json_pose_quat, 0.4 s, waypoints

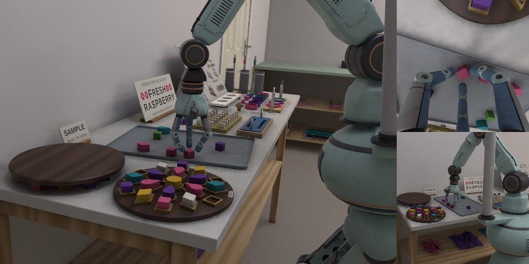R 395 214 40, -1 0 -100, 100 3 -1, 32, tips 0 -24 147, 21 12 146, -21 12 147. Base. Camera -58 1112 365, 41 -87 -27, -89 -44 5
{"arm": {"position": [0.395, 0.214, 0.040], "rotation": [0.001, -0.697, -0.717, 0.003], "gripper": 0.032, "thumb": [0.000, -0.024, 0.147], "index": [0.021, 0.012, 0.146], "middle": [-0.021, 0.012, 0.147]}, "base": [0.000, 0.000, 0.000]}

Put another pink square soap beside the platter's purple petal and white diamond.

{"arm": {"position": [0.395, 0.214, 0.026], "rotation": [0.001, -0.697, -0.717, 0.002]}}
